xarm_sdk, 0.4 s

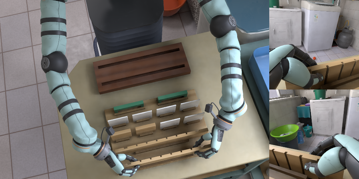R 745 -109 56, 0 76 -64, 100 0 0, 6, tips 14 31 104, 19 50 105, 4 50 105. L 746 110 55, 0 -77 -64, -100 0 0, 6, tips 13 -31 104, 16 -50 104, 3 -50 104. Base. Camera 974 -102 1232, -39 4 -92, 22 97 -5
right.set_servo_cartesian([745.4, -109.0, 56.2, -179.6, -49.9, 89.8])
right.set_gripper_position(62)
right.move_thumb(13.6, 31.4, 104.0)
right.move_index(18.7, 50.0, 104.9)
right.move_middle(4.5, 49.9, 105.3)
left.set_servo_cartesian([745.8, 110.2, 54.5, 179.7, -50.0, -89.8])
left.set_gripper_position(63)
left.move_thumb(12.5, -31.5, 103.6)
left.move_index(15.6, -50.0, 104.3)
left.move_middle(2.8, -50.1, 104.3)
base.move(0.0, 0.0, 0.0)

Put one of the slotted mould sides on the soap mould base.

right.set_servo_cartesian([740.2, -109.7, 116.1, -179.7, -49.8, 89.9])
right.set_gripper_position(0)
right.move_thumb(14.9, 54.0, 94.2)
right.move_index(17.1, 34.7, 98.8)
right.move_middle(4.0, 40.3, 101.4)
left.set_servo_cartesian([741.0, 110.7, 114.1, 179.8, -50.0, -89.8])
left.set_gripper_position(0)
left.move_thumb(16.9, -59.3, 88.3)
left.move_index(16.5, -30.1, 95.2)
left.move_middle(3.5, -41.0, 100.0)
base.move(0.2, 0.1, 0.0)
